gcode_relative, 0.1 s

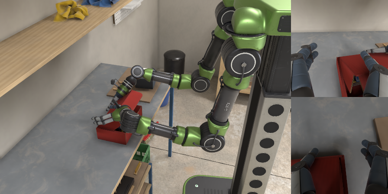R 670 -160 71, 57 -11 -81, -20 -98 0, 110, tips 0 -64 146, 12 63 147, -12 63 147. L 642 98 186, 85 -38 -36, -41 -91 0, 110, tips 0 64 146, 12 -63 146, -12 -63 147. Base. Camera 264 1180 1026, 13 -82 -55, -99 -14 -2

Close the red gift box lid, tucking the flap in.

T1 G91 G1 X0.0 Y0.0 Z0.0 A0.0 B0.0 C0.0 S110.0
T2 G91 G1 X-22.1 Y-9.3 Z1.3 A0.1 B0.3 C2.3 S110.8
